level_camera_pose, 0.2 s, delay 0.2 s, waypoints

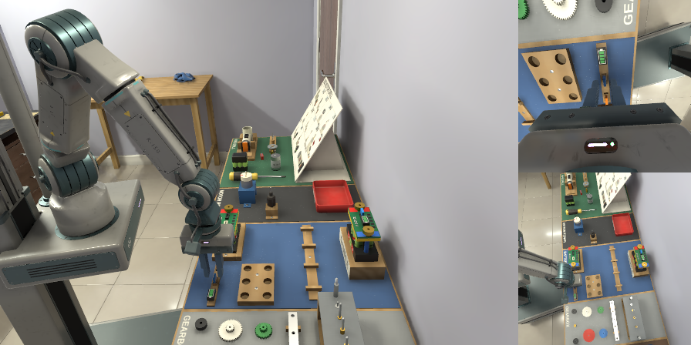R -144 582 605, 0 100 1, -100 0 5, 21. Base. Camera 623, -3 48 88, 100 6 0
R464645401500600501400500505021 B500500500

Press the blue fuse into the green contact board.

R464649401
